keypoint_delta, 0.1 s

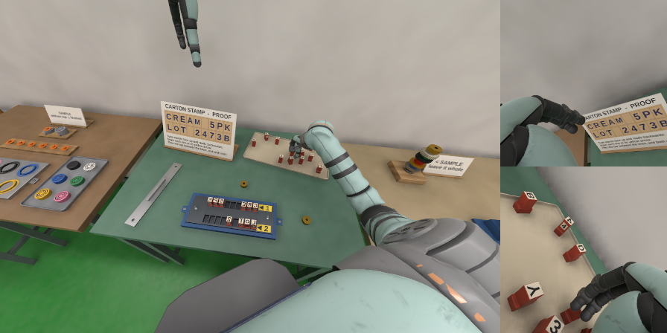R 201 506 492, 0 100 0, -9 0 100, 26, tips 13 20 104, 20 58 105, 5 59 105. L -102 101 346, 0 100 0, 39 0 -92, 81, tips 13 10 103, 20 -89 104, 5 -89 105. Base. Head -23 47. Camera 571, 2 77 63, 100 -3 0

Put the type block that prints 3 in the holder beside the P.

R495519500499500496498500505t500500500i500500500m500500500 L500500500i500500500m500500500 B500500500
